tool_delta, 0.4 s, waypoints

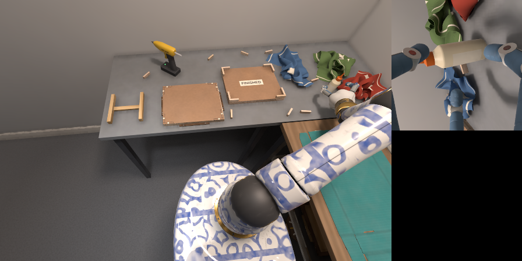R 646 629 568, 39 39 84, -59 80 -10, 74, tips 0 -44 146, 38 22 146, -40 23 146. Base. Head -6 60. Camera 702, 0 87 50, 100 0 0

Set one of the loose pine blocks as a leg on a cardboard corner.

R498497484500500500500t500500500i501500500m501500500
